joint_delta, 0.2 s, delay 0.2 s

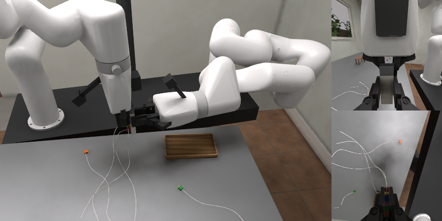R joints 85 -17 -41 133 -12 60 136, 357 -65 950, -1 2 -100, -100 -9 1, 8. L joints -64 101 87 159 34 -13 -132, 358 -20 943, 9 -100 0, -100 -9 0, 24. Camera 931 -78 1420, -76 17 -62, 22 98 0

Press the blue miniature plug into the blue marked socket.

R500500500500500500500513 L500500500500500500500476
